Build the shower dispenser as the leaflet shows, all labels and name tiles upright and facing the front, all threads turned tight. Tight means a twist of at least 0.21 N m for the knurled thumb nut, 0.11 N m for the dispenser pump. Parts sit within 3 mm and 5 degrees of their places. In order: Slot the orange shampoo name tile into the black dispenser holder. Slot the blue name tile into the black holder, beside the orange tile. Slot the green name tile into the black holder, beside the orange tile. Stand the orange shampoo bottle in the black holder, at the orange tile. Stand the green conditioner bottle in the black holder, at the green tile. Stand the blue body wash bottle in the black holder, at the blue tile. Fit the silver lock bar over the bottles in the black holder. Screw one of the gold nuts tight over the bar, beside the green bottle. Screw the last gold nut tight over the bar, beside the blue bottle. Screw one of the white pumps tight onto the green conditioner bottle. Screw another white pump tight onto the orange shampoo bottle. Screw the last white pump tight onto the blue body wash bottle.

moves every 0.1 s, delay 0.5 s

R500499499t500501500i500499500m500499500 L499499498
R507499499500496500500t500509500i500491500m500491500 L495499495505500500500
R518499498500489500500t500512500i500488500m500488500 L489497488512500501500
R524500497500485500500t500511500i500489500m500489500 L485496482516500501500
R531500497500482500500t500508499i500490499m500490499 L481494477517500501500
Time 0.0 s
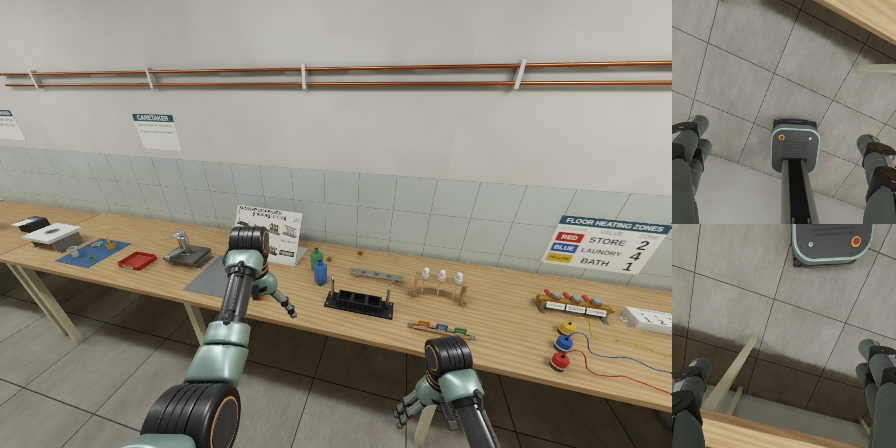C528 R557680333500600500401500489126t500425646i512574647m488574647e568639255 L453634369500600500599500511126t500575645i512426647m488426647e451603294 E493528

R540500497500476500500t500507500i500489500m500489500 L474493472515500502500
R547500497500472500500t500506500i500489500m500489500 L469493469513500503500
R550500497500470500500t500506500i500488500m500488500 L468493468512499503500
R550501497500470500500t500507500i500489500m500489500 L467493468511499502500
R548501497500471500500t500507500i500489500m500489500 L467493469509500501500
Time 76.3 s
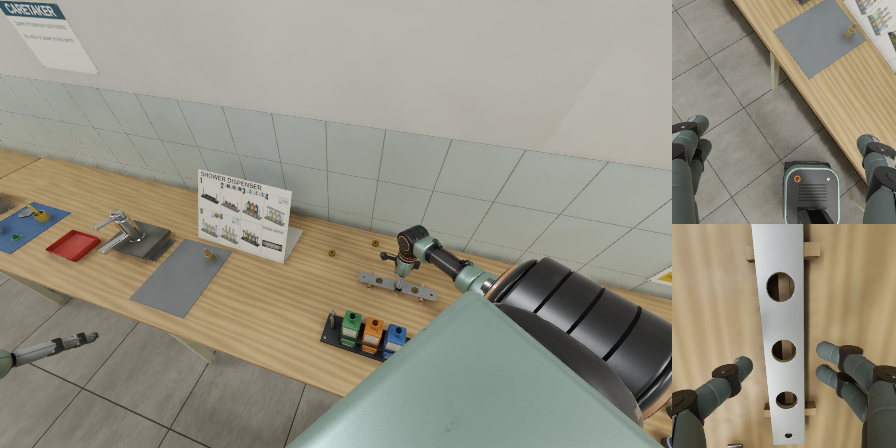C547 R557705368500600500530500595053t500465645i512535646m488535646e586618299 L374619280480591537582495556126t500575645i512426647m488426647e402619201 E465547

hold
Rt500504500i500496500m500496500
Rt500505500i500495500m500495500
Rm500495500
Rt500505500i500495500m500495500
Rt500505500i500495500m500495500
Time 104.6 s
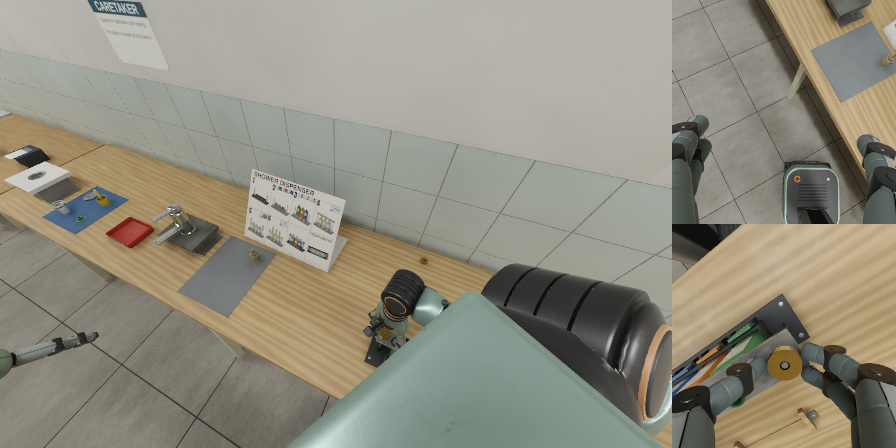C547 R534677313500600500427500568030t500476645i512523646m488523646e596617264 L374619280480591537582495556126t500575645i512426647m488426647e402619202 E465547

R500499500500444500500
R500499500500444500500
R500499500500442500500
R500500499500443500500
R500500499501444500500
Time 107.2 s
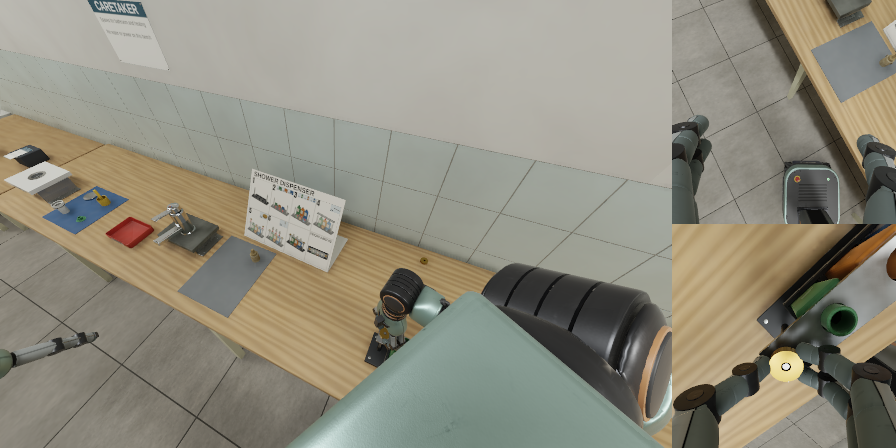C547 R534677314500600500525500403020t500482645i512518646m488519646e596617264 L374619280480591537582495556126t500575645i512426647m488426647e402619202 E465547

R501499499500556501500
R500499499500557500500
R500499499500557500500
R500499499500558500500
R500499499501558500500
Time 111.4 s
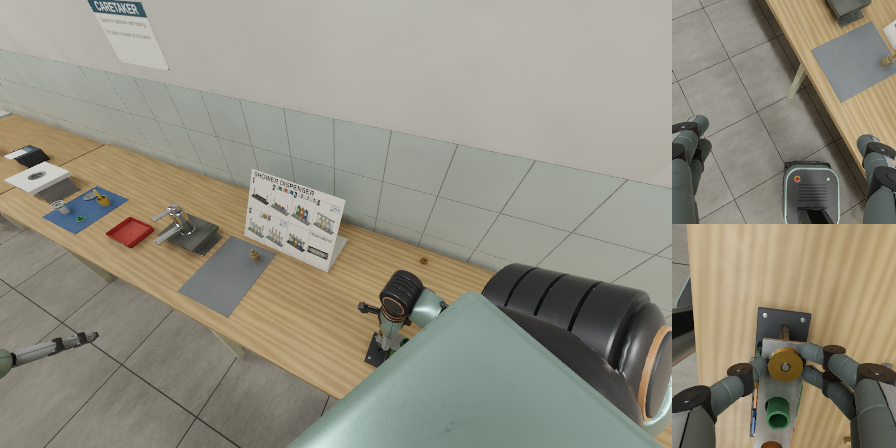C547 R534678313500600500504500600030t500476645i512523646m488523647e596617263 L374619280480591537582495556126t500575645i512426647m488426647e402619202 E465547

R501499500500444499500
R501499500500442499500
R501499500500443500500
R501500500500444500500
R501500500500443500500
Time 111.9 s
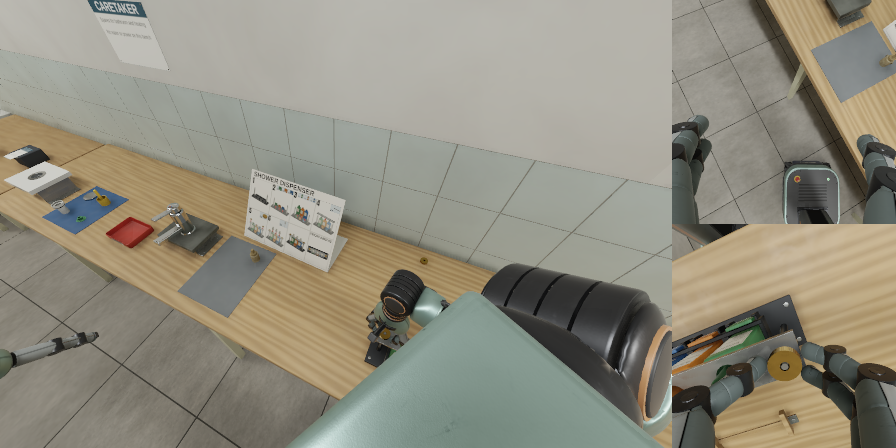C547 R534678314500600500410500543031t500475645i512523646m488523647e596617264 L374619280480591537582495556126t500575645i512426647m488426647e402619202 E465547

R500499500500443500500
R500499500500443500500
R500499499500444500500
R500499499500443500500
R500499499500444500500
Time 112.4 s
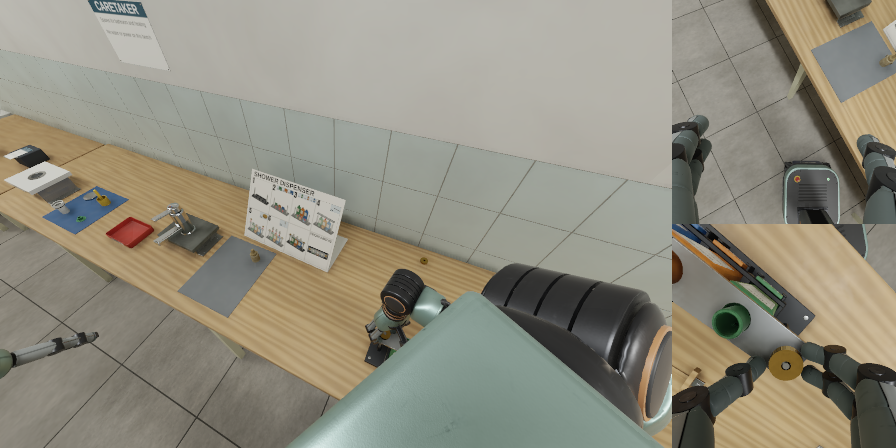C547 R534678314500600500413500451031t500475645i512523646m488523647e596617264 L374619280480591537582495556126t500575645i512426647m488426647e402619202 E465547

R500499499500442500500
R500500499501444500500
R500500499501460500500
R500499499500484500500
hold
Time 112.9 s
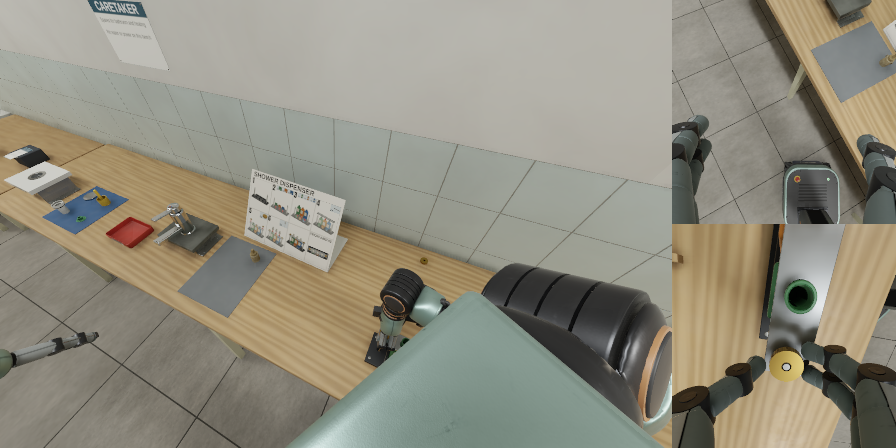C547 R534677314500600500502500400031t500475645i512523646m488523647e596617264 L374619280480591537582495556126t500575645i512426647m488426647e402619202 E465547

R501499499500500500500
Rt500501500i500499500m500498500
Rt500505500i500495500m500495500
hold
Rt500505500i500495500m500495500
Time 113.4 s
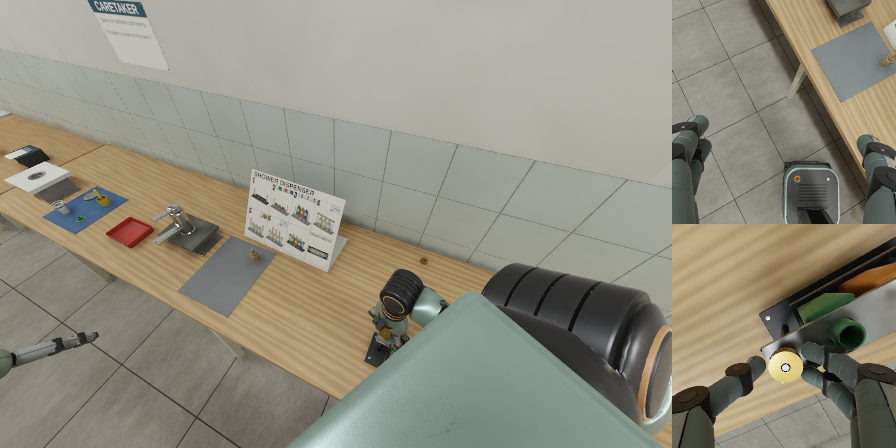C547 R534677314500600500564500423031t500475645i512523646m488523647e596617264 L374619280480591537582495556126t500575645i512426647m488426647e402619202 E465547

Rt500500501i500495500m500499500
Rt500502499i500499499m500498499
R500500499500501500500t500510496i500493497m500492497
R500500500500517500500t500519492i500488495m500486495
R501499500500540500500t500522491i500484495m500483494
R501499499500552500500i500485495
R501499499501556500500t500519492
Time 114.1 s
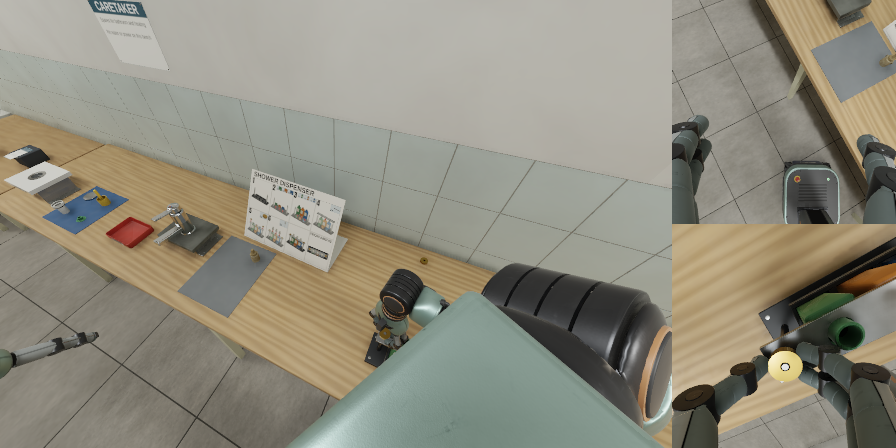C547 R534677314500600500564500423024t500478646i512519647m488519647e596617264 L374619280480591537582495556126t500575645i512426647m488426647e402619202 E465547

R501499499501556500500
R501499499500557501500
R501499499500557501500
R501499499500557500500
R501499499500558500500
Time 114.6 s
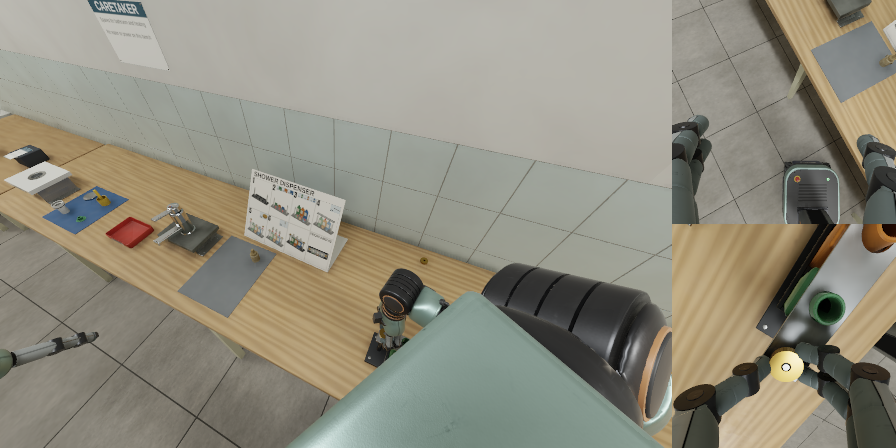C547 R534678314501600501488501401020t500481645i512518646m488518646e595617263 L374619280480591537582495556126t500575645i512426647m488426647e402619202 E465547

R501499499501556500500
R501499499501557500500
R500499499500558500500
R500499499500557500500
R500500499500557500500
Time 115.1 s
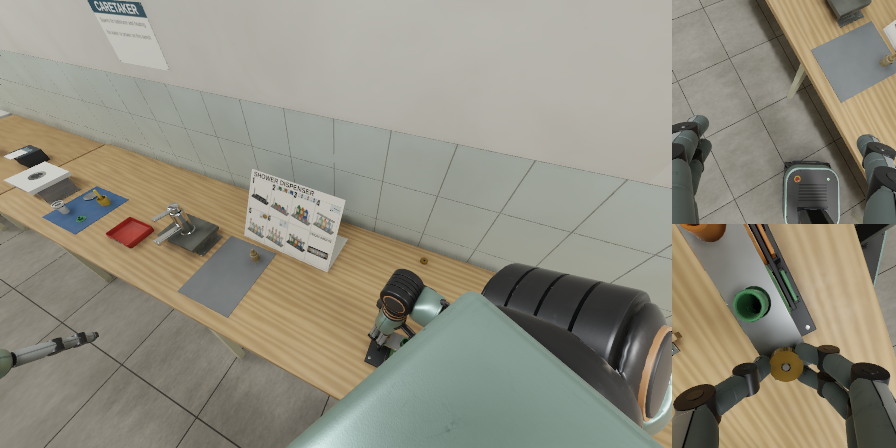C547 R534678314500600500412500453020t500481645i512518646m488518646e596617264 L374619280480591537582495556126t500575645i512426647m488426647e402619202 E465547

R500500499500556500500
R500499499500557500500
R500499499501557500500
R501500500501557500500
R501500500500558501500
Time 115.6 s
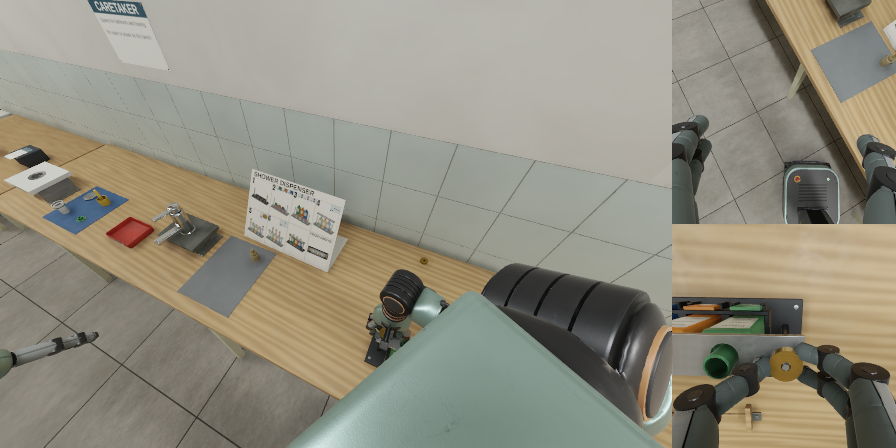C547 R534678313500600500416500554020t500481645i512518646m488518646e595617263 L374619280480591537582495556126t500575645i512426647m488426647e402619202 E465547

R501499500500557501500
R501500500500556500500
R501500500500558500500
R501499500500558500500
R501500500500557500500
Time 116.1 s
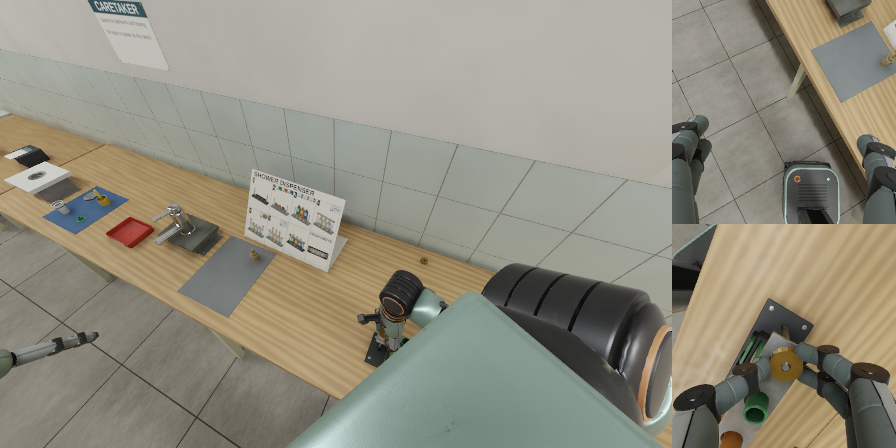C547 R534678314500600500508500600020t500481645i512517646m488518646e596617263 L374619280480591537582495556126t500575645i512426647m488426647e402619202 E465547

R501500500500557500500
R501500500500558500500
R501500500500557500500
R501500500500546500500
R501500499500524500500
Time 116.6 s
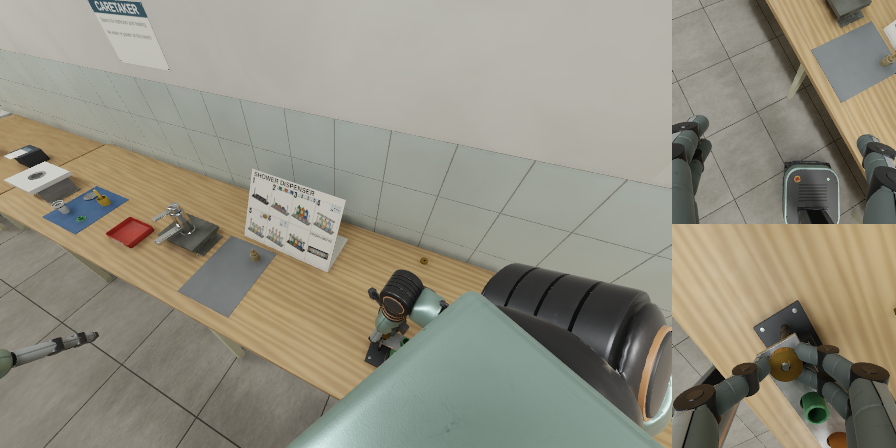C547 R534678314500600500595500532020t500481645i512517646m488518646e595618263 L374619280480591537582495556126t500575645i512426647m488426647e402619202 E465547

hold
hold
Rt500516494i500488496m500487496
Rt500506498i500495499m500495499
Rt500499500i500501500m500501500
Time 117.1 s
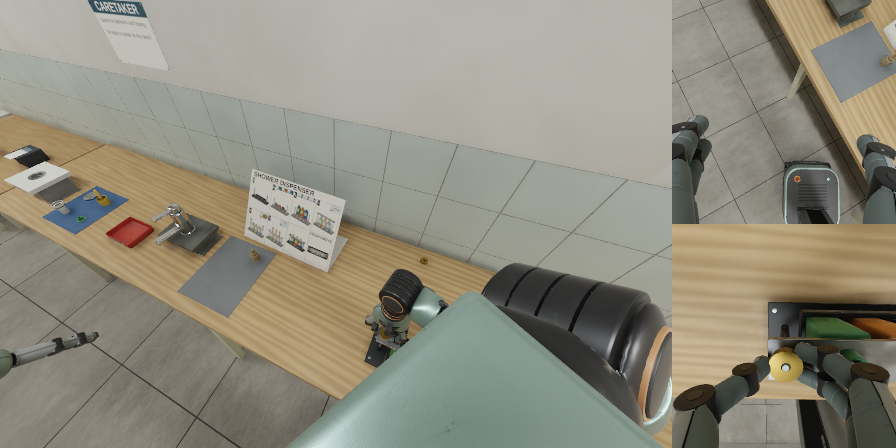C547 R534678314500600500592500460020t500481645i512517646m488518646e595618263 L374619280480591537582495556126t500575645i512426647m488426647e402619202 E465547

R501499499500496500500t500498500i500502500m500502500
R501499499500477500500t500497500i500503500m500503500
R500500499500457500500i500503500m500503500
R500499499500447500500
R501499499500446500500
R501499499500444500500i500502500m500502500
R501499498500444500500t500499500
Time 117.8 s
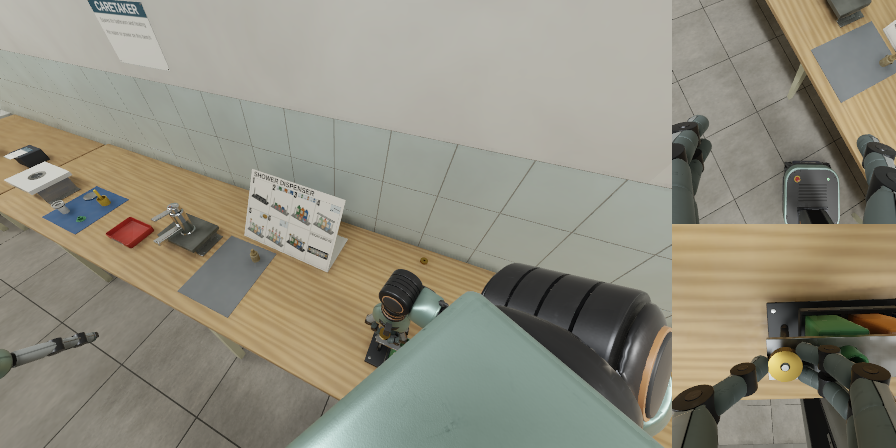C547 R534678314500600500596500473025t500478645i512520646m488520647e595618263 L374619280480591537582495556126t500575645i512426647m488426647e402619202 E465547

R501499498500445500500
R501499499500445500500
R501499499500444500500
R501499499500444500500
R501499500500444500500
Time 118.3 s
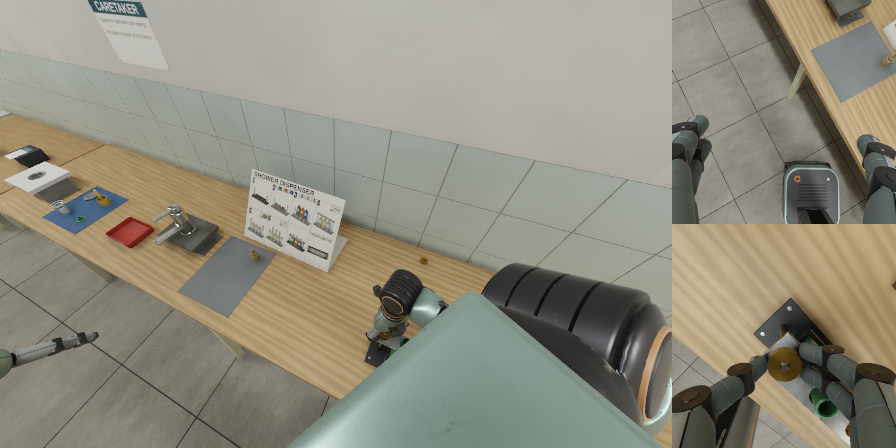C547 R534678314500600500580500560029t500477645i512522646m488523647e595618263 L374619280480591537582495556126t500575645i512426647m488426647e402619202 E465547

R501498500500445500500
R501499500500446500500
R501499499500444500500
R501499499500445500500
R501499500500448500500
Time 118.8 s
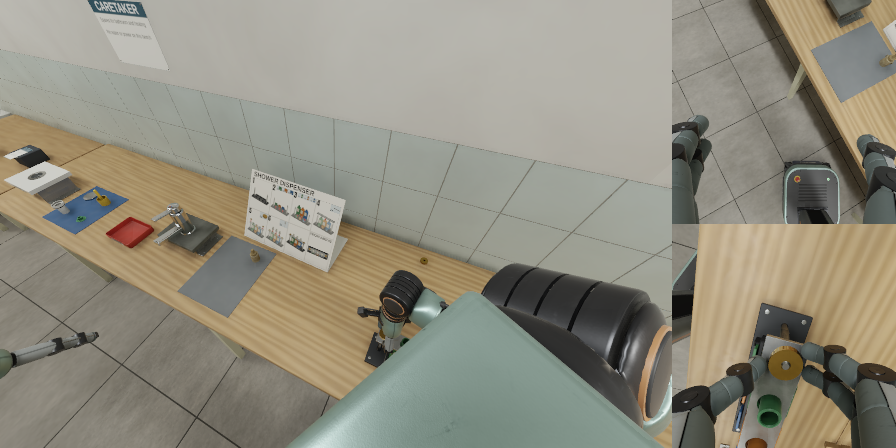C547 R534678313500600500489500599030t500476645i512523647m488523647e596617263 L374619280480591537582495556126t500575645i512426647m488426647e402619202 E465547

R501499500500468499500
R501499500500488500500
hold
R501499499500500500500
hold
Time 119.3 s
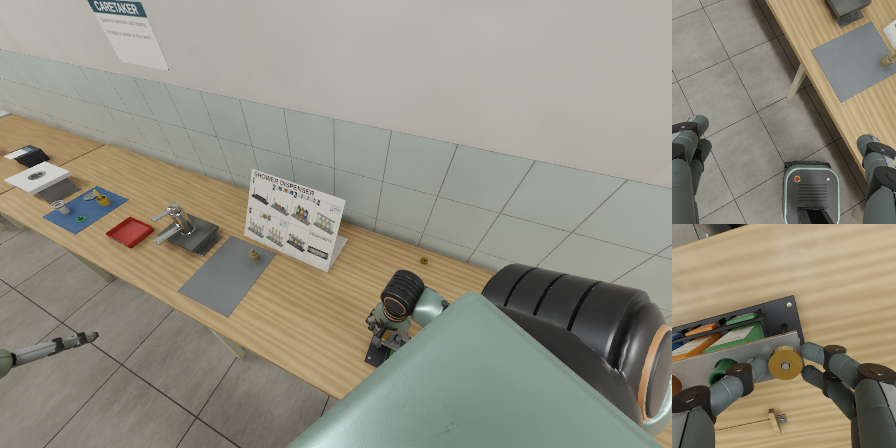C547 R534677314500600500406500534030t500476645i512523647m488523647e597616264 L374619280480591537582495556126t500575645i512426647m488426647e402619202 E465547

Rt500504500i500496500m500496500
Rt500505500i500495500m500495500
R501500500500501500500m500495500
Rt500502500i500498500m500495500
R501500500500500500500t500505499i500496499m500497499
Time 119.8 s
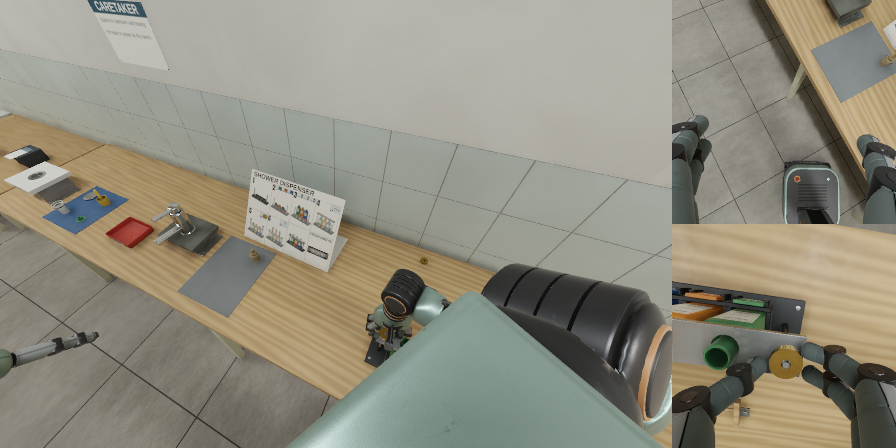C547 R534677314500600500403500524030t500476645i512523647m488523647e597616264 L374619280480591537582495556126t500575645i512426647m488426647e402619202 E465547

Rt500515494i500488496m500490496
R501500500500503500500t500524489i500481493m500483493
R501499499500522500500t500526487i500479491m500481492
R500499499500542500500i500479492
R500499499501551500500m500481492
R500499499501553500500m500481493
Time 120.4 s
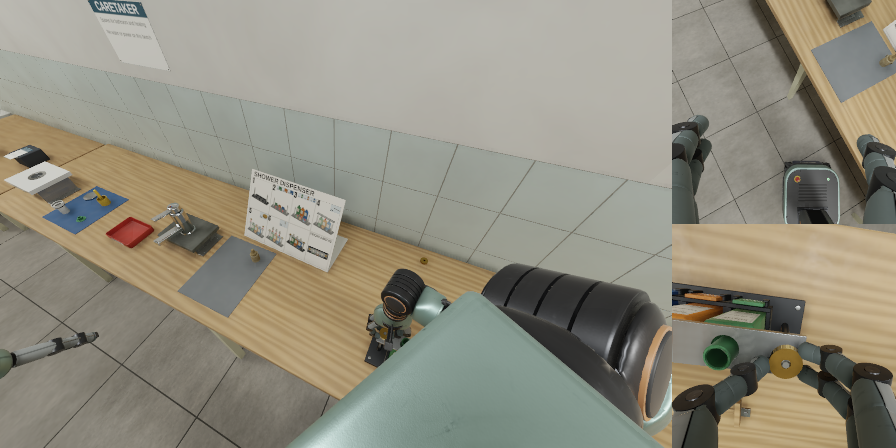C547 R535677314500600500403500525022t500480645i512520647m488519646e597616265 L374619280480591537582495556126t500575645i512426647m488426647e402619202 E465547

R501499499500553500500
R501499499500554500500
R501499499500553500500
R500499499501553500500
R501499499501553500500
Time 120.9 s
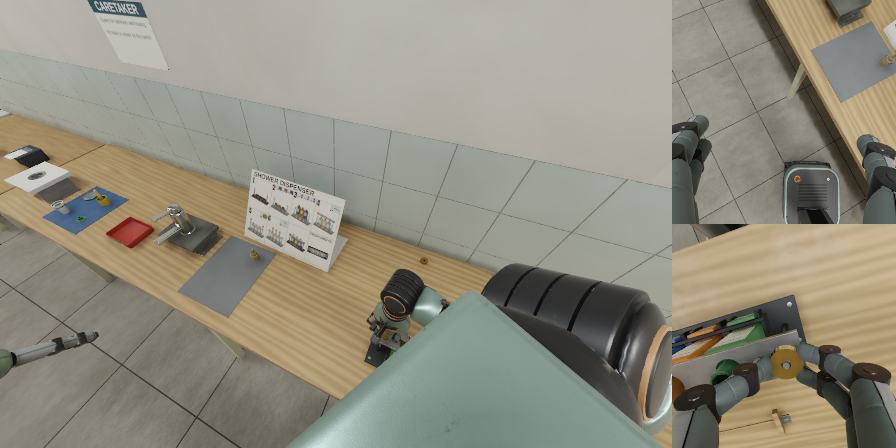C547 R534677313500600500435500576019t500482645i512519646m488518646e596617263 L374619280480591537582495556126t500575645i512426647m488426647e402619202 E465547

R501499499500553500500
R501499500500552500500
R501499500500553500500
R501499499500547500500
R501499499500539500500
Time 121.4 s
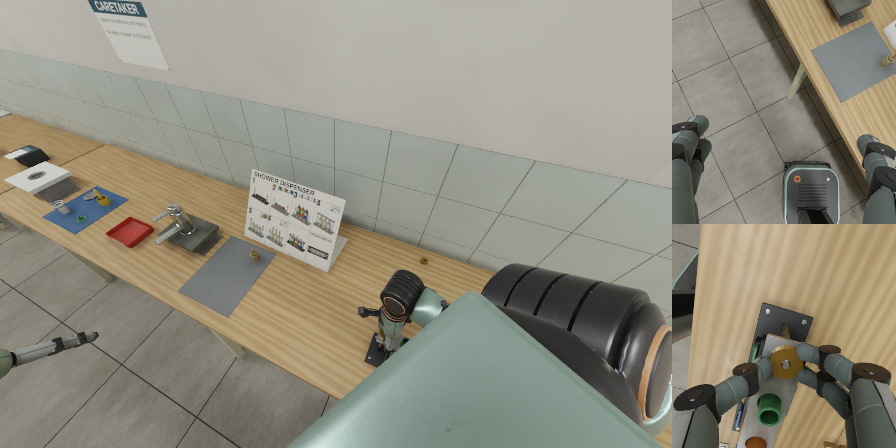C547 R534677313500600501539499592019t500482645i512519646m488517646e596617263 L374619280480591537582495556126t500575645i512426647m488426647e402619202 E465547

R501499499500536500500
R501499499500535500500
R501499499500535500500
R501499499500532500500
R501499499500520500500
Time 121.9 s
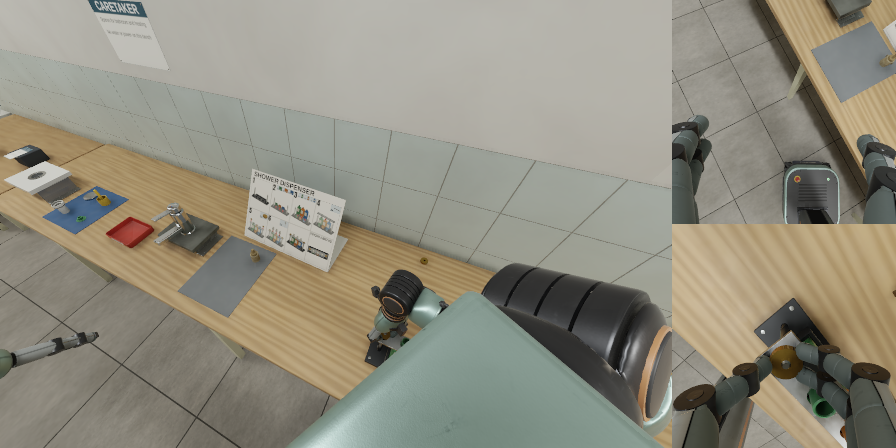C547 R534677313500600500594500535019t500482645i512518646m488517646e595618263 L374619280480591537582495556126t500575645i512426647m488426647e402619202 E465547

hold
R501499498500502500500
hold
hold
Rt500519492i500486494m500485494
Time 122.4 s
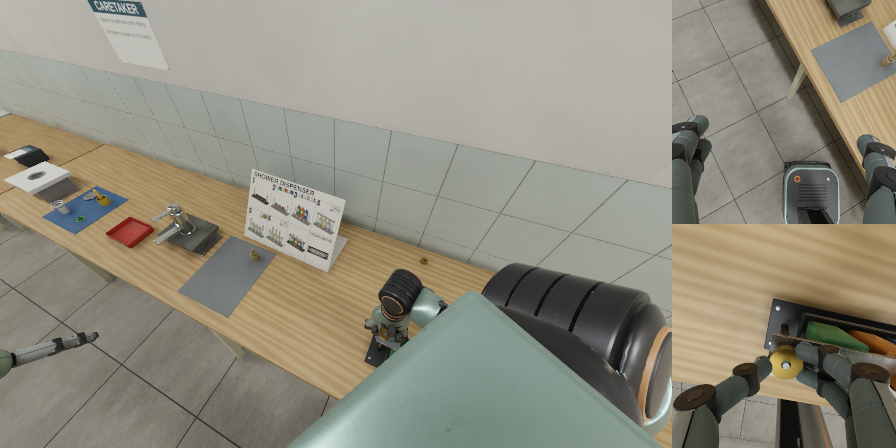C547 R534677313501600500597499475019t500482645i512518646m488518646e595618263 L374619280480591537582495556126t500575645i512426647m488426647e402619202 E465547

Rt500507498i500495499m500495499
Rt500499500i500501500m500501500
R501500498500497501500t500498500i500502500m500502500
R501500499500481501500t500497500i500503500m500503500
R501499500500467500500i500503500m500503500
R500499500500476500500
R500499499500491500500t500499499
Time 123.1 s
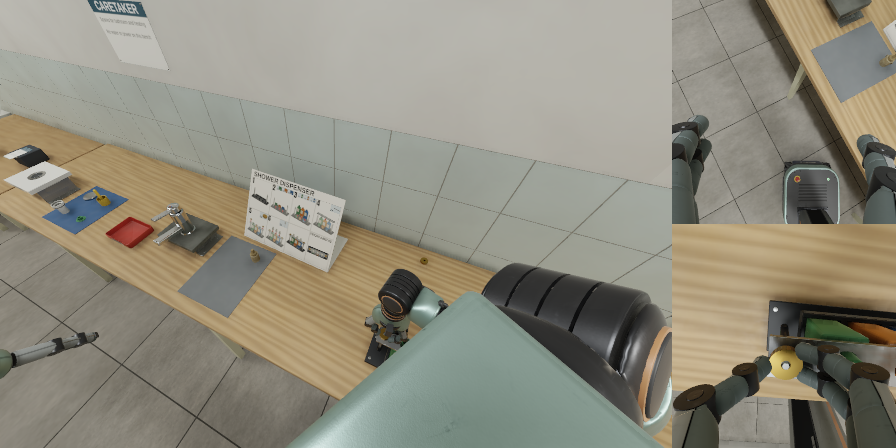C547 R534677313501600500596499472021t500480645i512518647m488519647e595618263 L374619280480591537582495556126t500575645i512426647m488426647e402619202 E465547

hold
Ri500501500m500501500
Rt500503501i500496500m500496500
Rt500503501i500495500m500495500
Rt500503501m500495500
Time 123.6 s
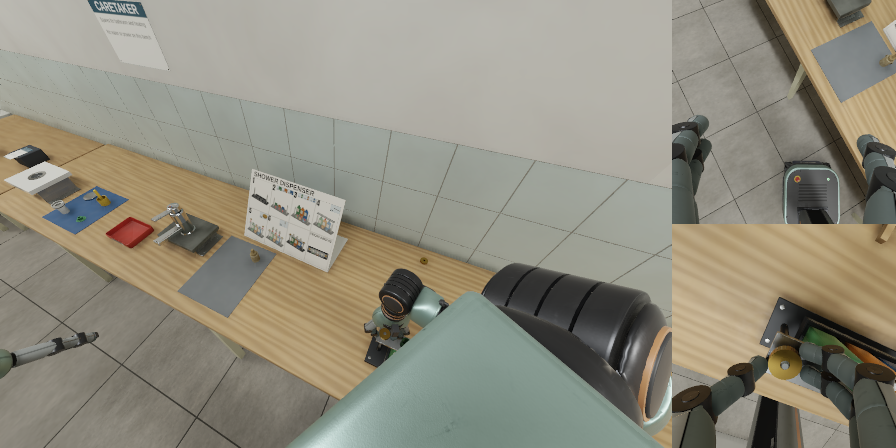C547 R534677314500600500600500506028t500477645i512522647m488522647e595618263 L374619280480591537582495556126t500575645i512426647m488426647e402619202 E465547

R501500498t500499500i500499500m500495500
Rt500509497i500493498m500493498
R500499499t500519492i500485494m500486494
R500499499500502500500t500527487i500479491m500482491
R500499500501514500500t500520492i500484494m500487495
R500499500501526500500t500518493m500489496
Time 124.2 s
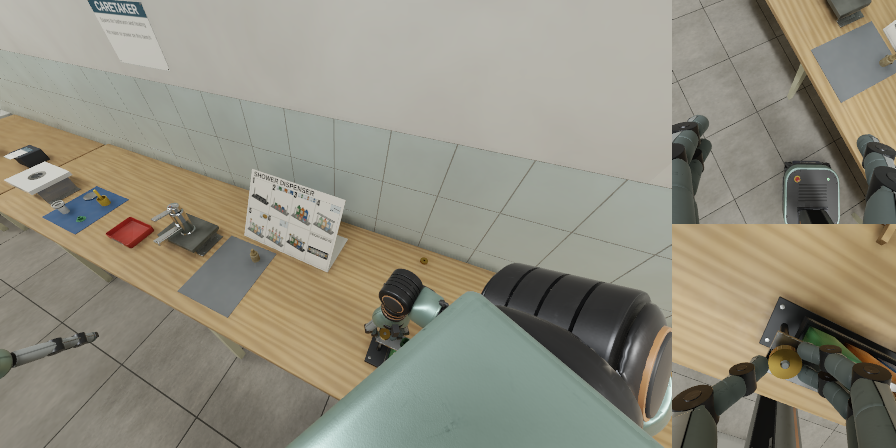C547 R534677313500600500600500506024t500478646i512520647m488519647e595618263 L374619280480591537582495556126t500575645i512426647m488426647e402619202 E465547

R500499500500531500500t500521491i500483493m500487495
R500499500500531501500t500523489i500481492m500483493
R501499499500519501500t500523489m500481492
R500499498500507500500m500479492
Ri500483493
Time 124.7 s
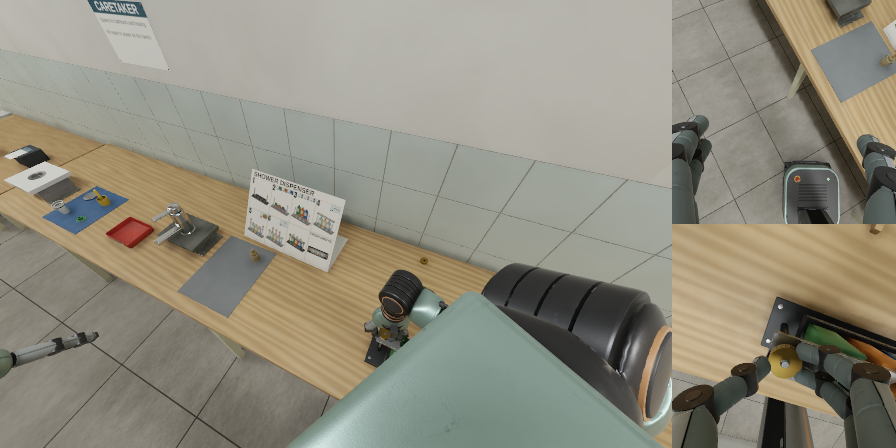C547 R534677313501600500599500486020t500481645i512518646m488517646e595618262 L374619280480591537582495556126t500575645i512426647m488426647e402619202 E465547

hold
Rt500518492i500487495m500484494
Rt500506498i500495499m500495499
Rt500499500i500501500m500501500
Rt500498500i500502500m500502500
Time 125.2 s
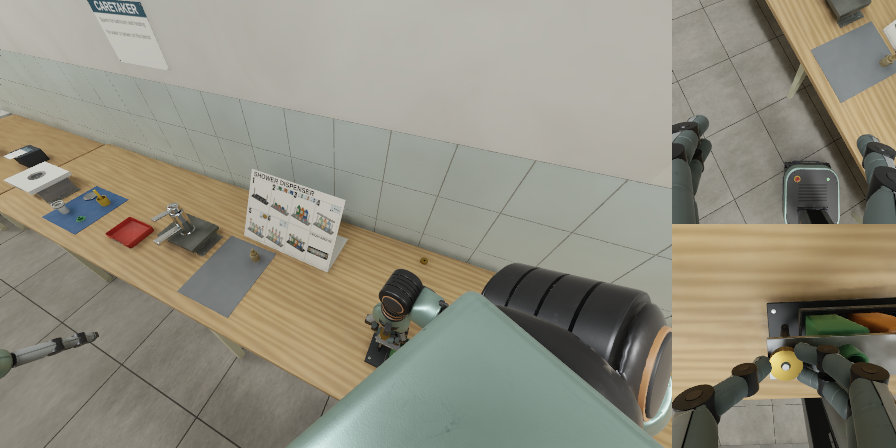C547 R534677314500600500591500459021t500480645i512517646m488519647e595618263 L374619280480591537582495556126t500575645i512426647m488426647e401619202 E465547

R500499498500499500500t500497500i500503500m500503500
R501499498500487500500
R501499499500475500500
R501499500500469500500t500501500
R501499500500470500500t500500501i500502500m500501500
R501499499500481500500t500500501
R500500499500494500500t500499500i500501500
hold
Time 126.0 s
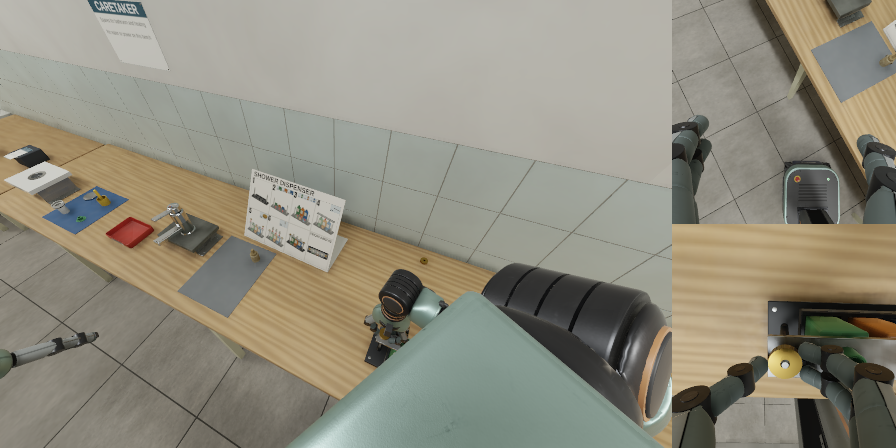C547 R534677314500600500597500477027t500477645i512521646m488522647e595618263 L374619280480591537582495556126t500575645i512426647m488426647e402619202 E465547

hold
R501499499t500504500i500496500m500496500
R501499498m500495500
Ri500496500m500495500
Rt500499500i500501500m500495500
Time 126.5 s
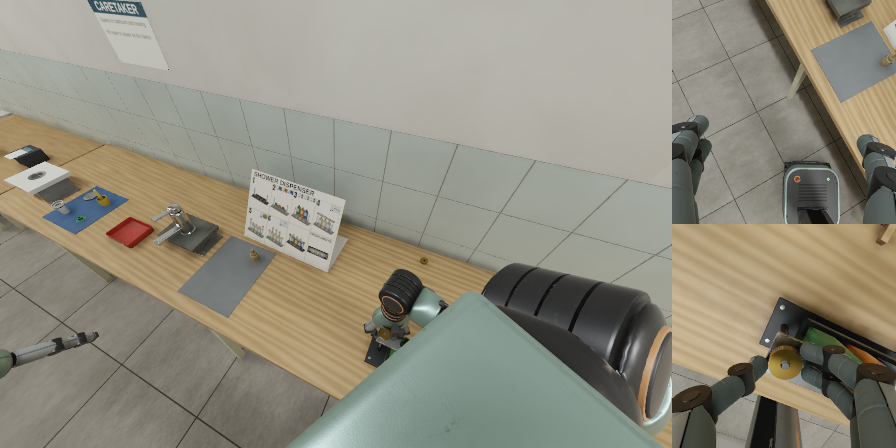C547 R534677314500600500600500505029t500477645i512522646m488523647e595618263 L374619280480591537582495556126t500575645i512426647m488426647e402619202 E465547

Rt500504499i500496499m500496499
R501499499500502501500t500515494i500489496m500489496
R500499500500513501500t500524490i500482493m500483493
R500499500500526500500t500519492i500486495m500487495
R500499500500532500500t500520492i500484495m500487495
R501499500500530500500t500522490i500483494m500485494
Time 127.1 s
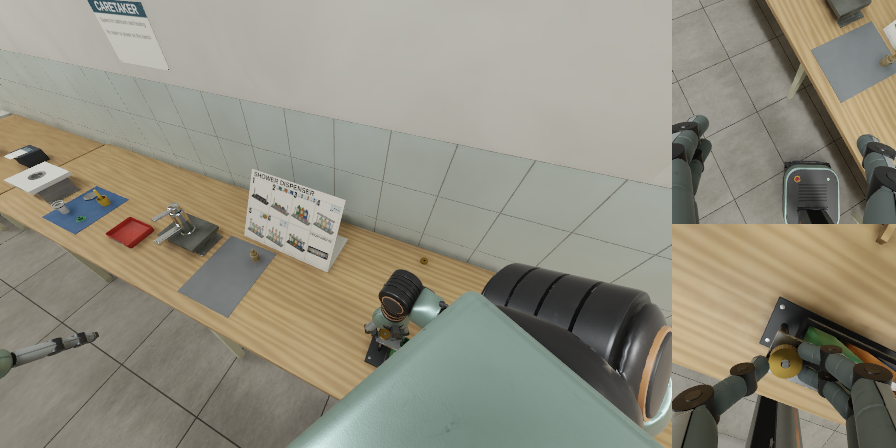C547 R534677313500600500600500505024t500478645i512521647m488519647e595618263 L374619280480591537582495556126t500575645i512426647m488426647e402619202 E465547

R501499499500518500500t500524489i500482493m500482493
R500499498500507500500t500525488m500480492
hold
R500499498500501500500
Rt500519492i500487495m500484494
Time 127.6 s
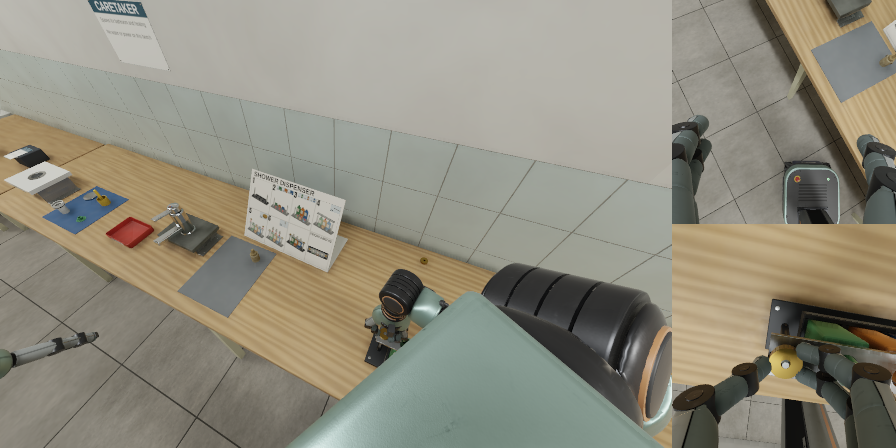C547 R534677314500600500595500468020t500481645i512518646m488518646e595617263 L374619280480591537582495556126t500575645i512426647m488426647e402619202 E465547

Rt500507498i500496499m500494499
Rt500499500i500501500m500501500
Rt500498500i500502500m500502500
R501498499t500497500i500503500m500503500
R502489503500498500500t500496500i500504500m500504500
R504481510500494500500t500493500i500508500m500507500
R509486525500488500500i500507500
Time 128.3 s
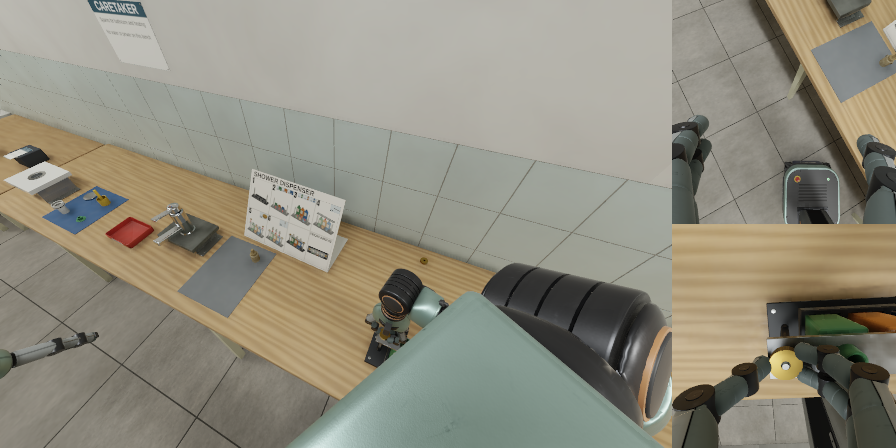C547 R534677314500600500591500458023t500479645i512519646m488520647e595618263 L374619280480591537582495556126t500575645i512426647m488426647e402619202 E465547

R514494537500483500500t500496500
R514498537500484500500t500499500i500502500
R511499530500487501500
R506499516500492501500
hold
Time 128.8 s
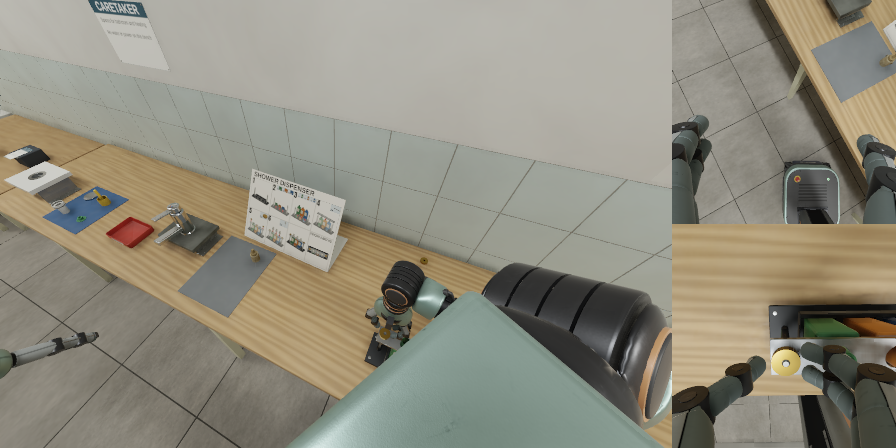C547 R536672322500600500595500470037t500472645i512526646m488526647e602612276 L374619280480591537582495556126t500575645i512426647m488426647e402619202 E465547

hold
hold
hold
hold
R501502500 L500501500
